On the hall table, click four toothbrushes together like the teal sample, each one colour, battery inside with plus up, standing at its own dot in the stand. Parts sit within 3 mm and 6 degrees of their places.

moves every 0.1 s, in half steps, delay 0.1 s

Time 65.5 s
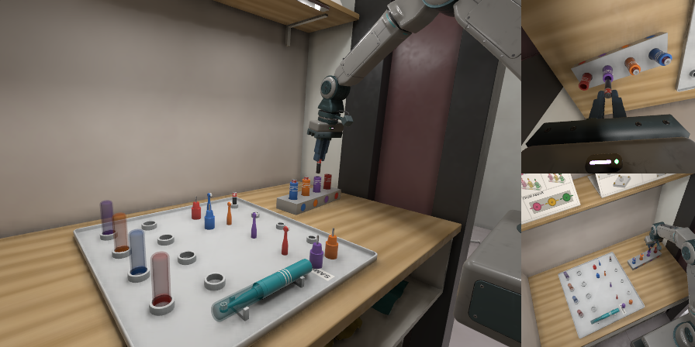C513 R549539477490598518413500451012e594436401

R498522499
R500520500
R500526500
R500534500
R500536500
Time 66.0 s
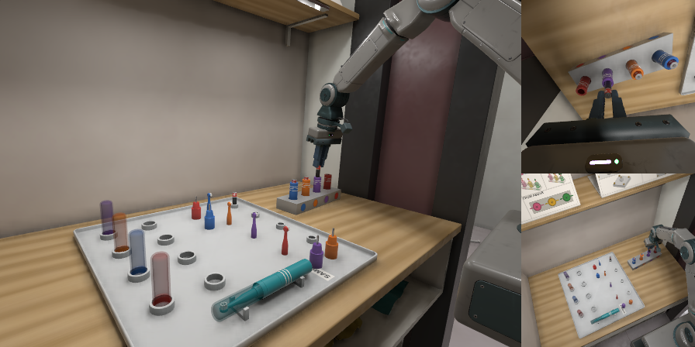C513 R549545477490598518413500451012e593438403

R500534500
R500526500
R500516500
R500506500
hold
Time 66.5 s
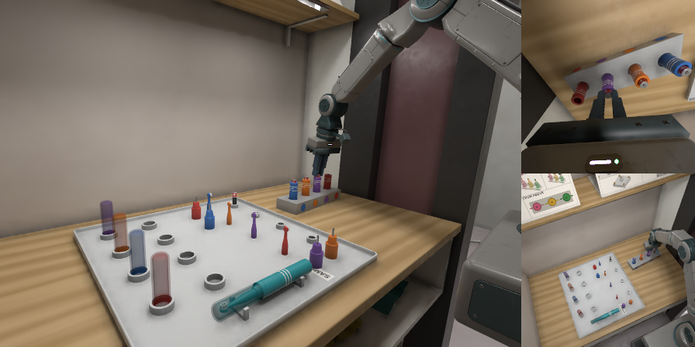C513 R549552477490598518413500451012e591441405

hold
R500500500499500502517
hold
R502500501500500500500
R500500500
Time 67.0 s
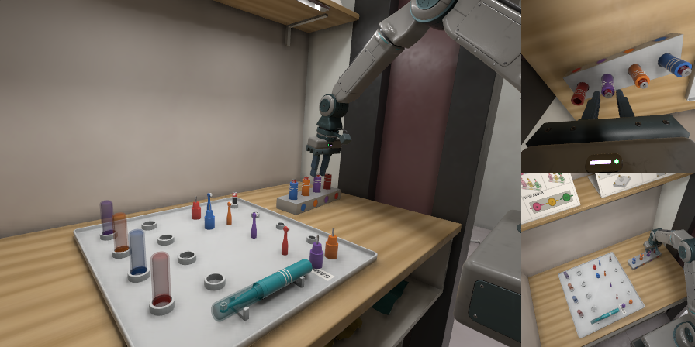C513 R549552477489598518413500451029e591441406

hold
hold
hold
R500482500
R496464499
R475456489
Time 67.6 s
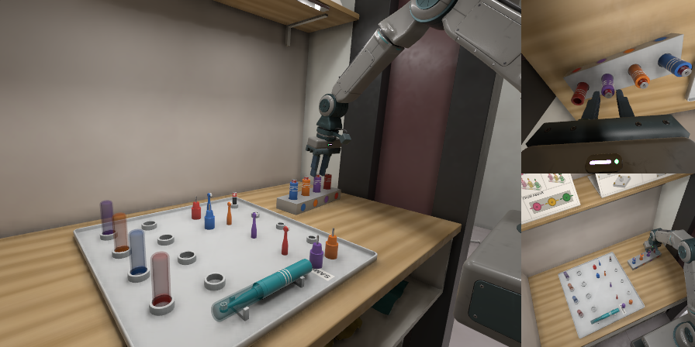C513 R549551477490598518413500450029e591440405

R449464480500498500500
R420482468500490500500
R402496460500480500504
R395506457500476500500
R393512458500476500500
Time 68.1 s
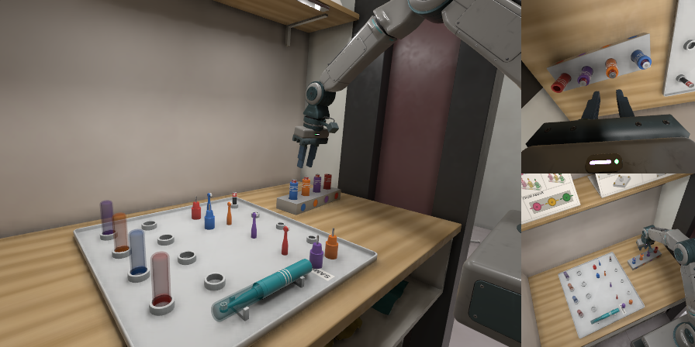C513 R534544471488598517417500445029e586439401

R392516457500478500500
R392516457500480500500
R393516458500480500500
R396518458502478501500
R399522461502478501500
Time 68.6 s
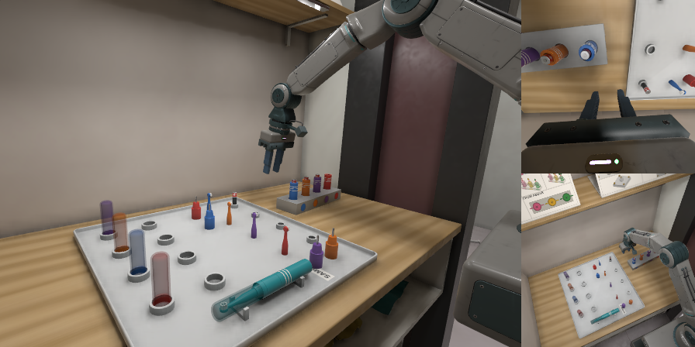C513 R506547460486598514429500429033e572448399

R405522463499480502500
R423524470499488502500
R440524480
R464524490
R483524498
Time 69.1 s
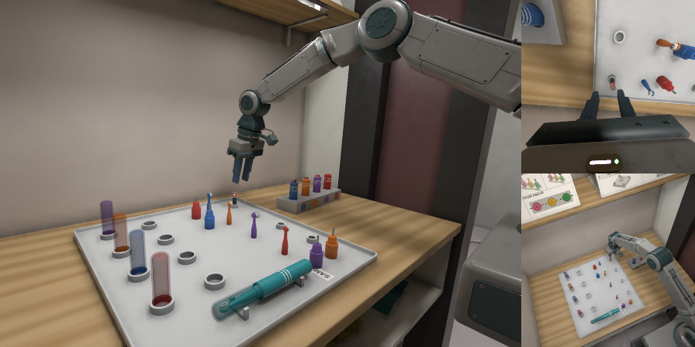C513 R484553451484598512439500420033e560460398

R497516503
hold
hold
hold
hold
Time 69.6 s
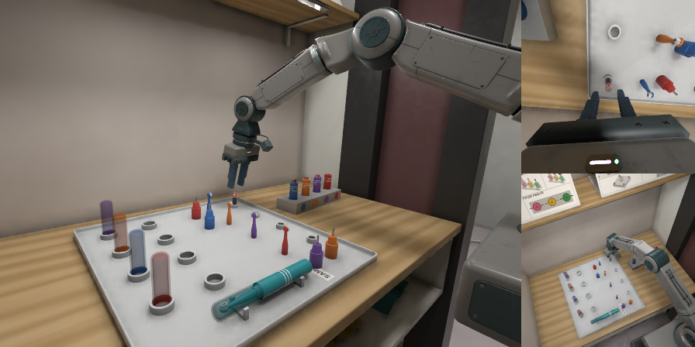C513 R482557451483598512439499420033e558463398

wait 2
R497514500
R494528500
R493532502
R495522503
R499512502
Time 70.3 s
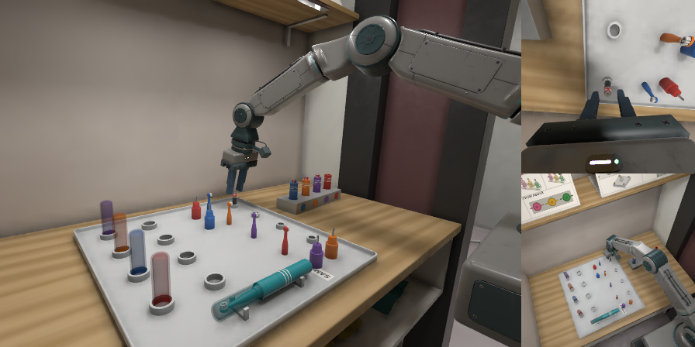C513 R480562451483598512439499420033e557466399

hold
hold
R500498500500500500467
hold
hold
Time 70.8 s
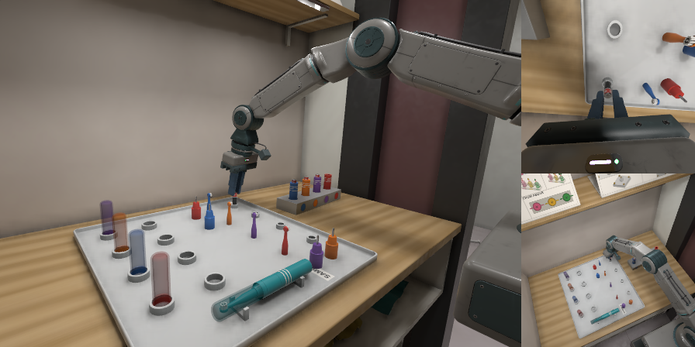C513 R480563452483598512439500420013e556468399

hold
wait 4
R500482500
R503460503
R521438510
R542432518
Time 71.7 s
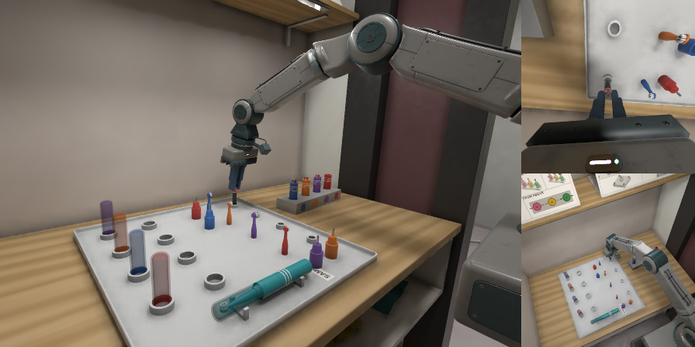C513 R481557452483598512439500420012e557466399

R566438531500506500500
R582452537500510500500
R592464543500516500500
R597472544498520499500
R598478545498518499500
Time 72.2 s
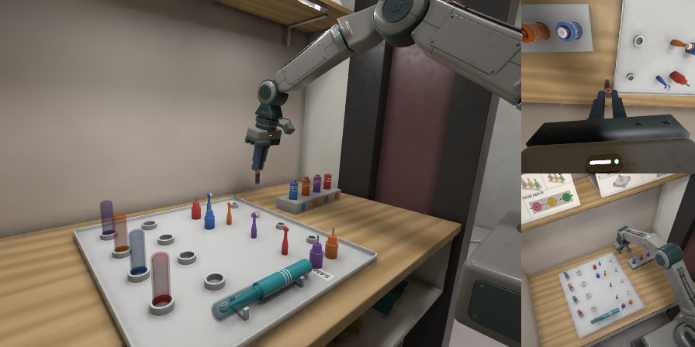C513 R498545459484598514434500425012e569451400

R598482545498516499500
R598482545500514500500
R597482544501514498500
R597482544501514498500
R597482544498516499500
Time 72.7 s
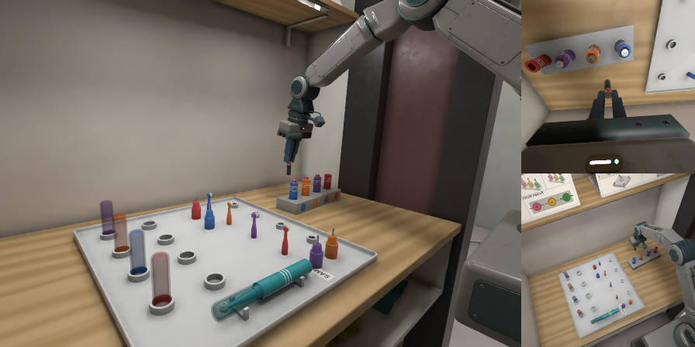C513 R523540471486598516424500435012e582442402

R598484545498518499500
R598484545500520500500
R592488543500518500500
R585492539500512500500
R570500532500506500500
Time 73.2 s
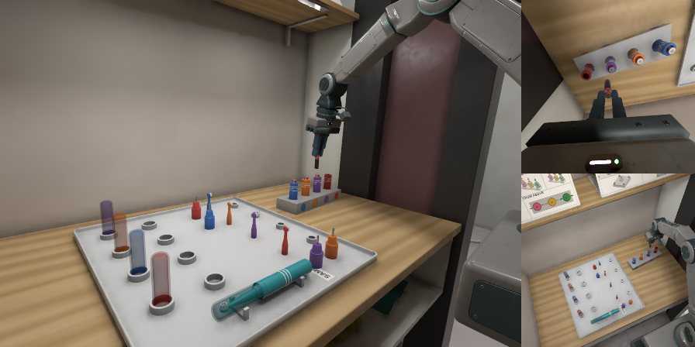C513 R551535484489598517414500449012e594438404

R553506524
R529512515
R513516506
R503512500
hold
